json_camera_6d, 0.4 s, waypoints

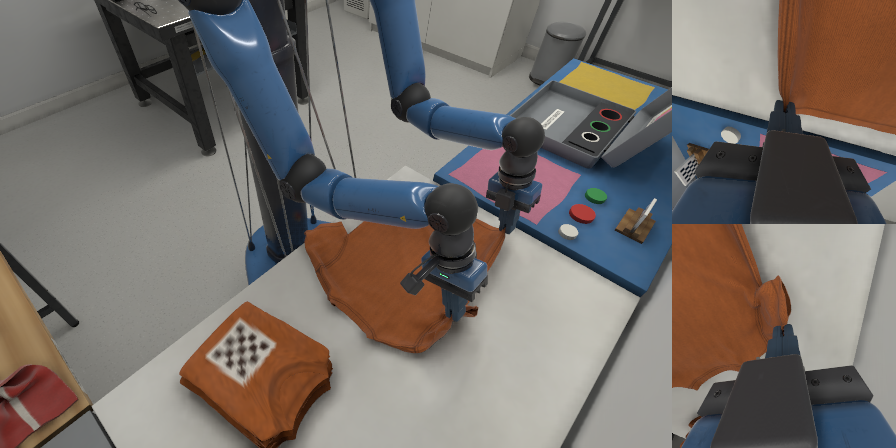R 213 153 717, 21 78 59, 68 32 -66, 3. L 387 4 908, 14 76 64, -69 -38 61, 4. Base. Camera 738, 0 -66 -75
{"right": {"position": [0.213, 0.153, 0.717], "rotation": [0.702, -0.535, 0.470, 0.682, 0.315, -0.660], "gripper": 0.003}, "left": {"position": [0.387, 0.004, 0.908], "rotation": [-0.707, 0.529, -0.468, -0.692, -0.384, 0.611], "gripper": 0.004}, "base": [0.000, 0.000, 0.000]}

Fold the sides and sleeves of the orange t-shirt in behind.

{"right": {"position": [0.186, 0.122, 0.723], "rotation": [0.702, -0.534, 0.471, 0.647, 0.201, -0.736], "gripper": 0.005}, "left": {"position": [0.376, -0.008, 0.911], "rotation": [-0.707, 0.533, -0.464, -0.673, -0.308, 0.672], "gripper": 0.006}, "base": [0.000, 0.000, 0.000]}
